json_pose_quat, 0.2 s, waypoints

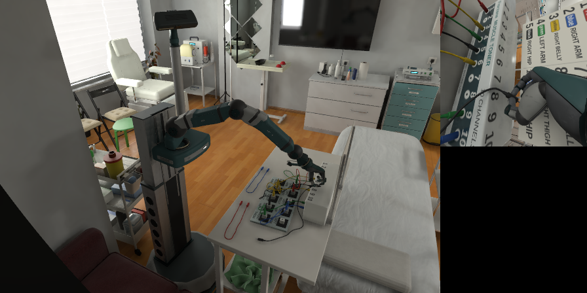R 764 271 1002, 41 -29 -86, 55 83 -2, 1, tips 18 34 106, 19 56 109, 6 45 64. Base. Camera 1026 -962 1915, -51 71 -49, 82 57 -3
{"arm": {"position": [0.764, 0.271, 1.002], "rotation": [0.246, 0.277, 0.925, -0.084], "gripper": 0.001, "thumb": [0.018, 0.034, 0.106], "index": [0.019, 0.056, 0.109], "middle": [0.006, 0.045, 0.064]}, "base": [0.000, 0.000, 0.000]}

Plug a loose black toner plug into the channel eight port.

{"arm": {"position": [0.765, 0.271, 0.986], "rotation": [0.245, 0.289, 0.922, -0.075], "gripper": 0.000, "thumb": [0.018, 0.037, 0.105], "index": [0.019, 0.052, 0.107], "middle": [0.006, 0.045, 0.063]}}
